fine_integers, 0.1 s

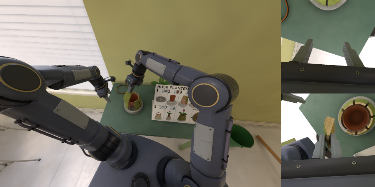R 371 222 275, -27 30 -92, 89 -29 -35, 10. L 324 371 193, 8 -13 -99, -86 -51 0, 63. Base. Camera 42 28 736, 57 21 -80, 35 -94 0
37069,22221,27475,-22370,-15701,692,1027,32412,37145,19279,26555,-15169,2079,6297,0,0,0

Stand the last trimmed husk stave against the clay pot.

34034,22417,25861,-21508,-19063,989,26,30418,38017,18407,27107,-15478,386,6297,-2,0,0
